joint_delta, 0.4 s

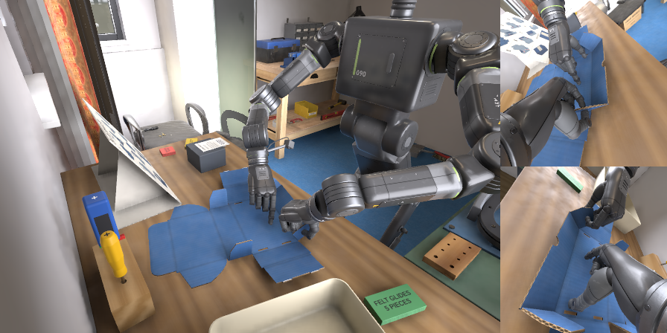R joints 46 20 -63 80 60 -54 -20, 480 5 14, 2 0 -100, 41 91 1, 66, tips 14 -9 122, 16 100 125, 6 44 74, -10 40 66, -21 39 60. L joints 56 37 -70 73 99 -60 -58, 484 149 32, -6 -2 -100, -16 99 -1, 0, tips 18 -34 106, 20 -49 102, 6 -46 61, -10 -43 56, -22 -42 51. Torso joints 370. Base. Camera 897 515 553, -50 -70 -51, -82 58 0

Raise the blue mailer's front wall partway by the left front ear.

R490501496492503506491485t505501500i502491502m500500499r500500500l500500500 L492500497500497507499500t501484492i501508498m500500502r500500500l501501501 T499 B500500500
